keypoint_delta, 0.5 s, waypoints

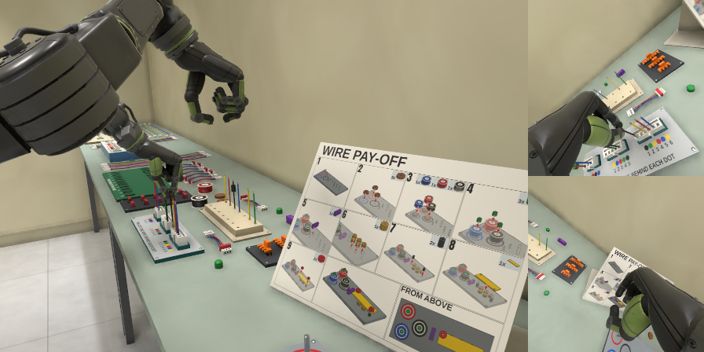R -79 98 745, 0 100 0, 90 0 44, 7, tips 17 31 107, 18 62 108, 7 44 74, -10 40 66, -21 39 60. L -240 293 1044, 5 100 3, -90 5 -43, 0, tips 15 -38 125, 17 -51 126, 6 -44 71, -10 -41 62, -21 -39 57. Base. Camera 424, -1 24 97, 100 5 0

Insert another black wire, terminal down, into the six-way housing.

R500500500496500498504500502t500500500i500500500m500500499r500500500l500500500 L500510500t501497499i500502499m500500500r500500500l500500500 B500500500
